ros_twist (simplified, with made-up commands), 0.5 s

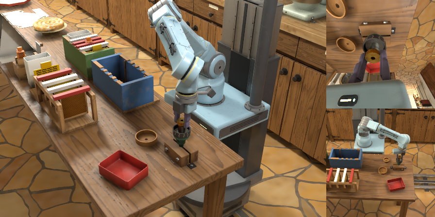R 465 367 964, 0 0 -100, -17 99 0, 31. Base. Camera 1089 1165 1657, -47 -70 -53, -83 56 0

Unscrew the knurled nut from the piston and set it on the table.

twist: {linear: {x: -0.023, y: -0.019, z: 0.000}, angular: {x: 0.03, y: 0.00, z: 1.98}}
gripper: {position: 0.000}
cmd_vel: {linear: {x: 0.000, y: 0.000}, angular: {z: 0.000}}
